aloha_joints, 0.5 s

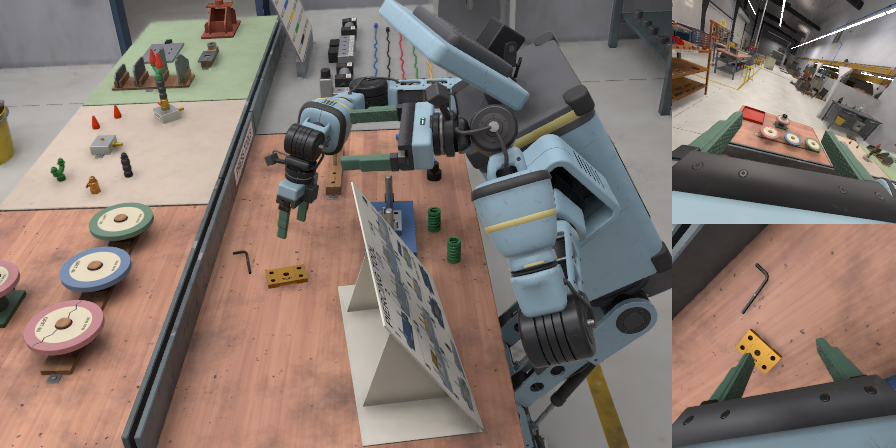R joints 118 11 -85 80 -104 88 91, 586 -2 97, 22 5 -97, -36 -92 -13, 86. L joints 73 80 23 129 77 -76 -137, 412 410 512, 99 -11 -7, -10 -98 16, 110. Torso joints 373. Base. Camera 363 1425 1013, 7 -84 -54, -100 -4 -7
[1.281, 1.399, 0.394, 2.245, 1.343, -1.323, -2.397, 1.00, 2.054, 0.194, -1.475, 1.401, -1.806, 1.528, 1.588, 0.78, 0.373, 0.000, 0.000, 0.000]

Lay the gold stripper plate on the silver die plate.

[1.281, 1.399, 0.394, 2.245, 1.344, -1.322, -2.397, 1.00, 2.079, -0.024, -1.510, 1.125, -1.780, 1.533, 1.178, 0.78, 0.373, 0.000, 0.000, 0.000]
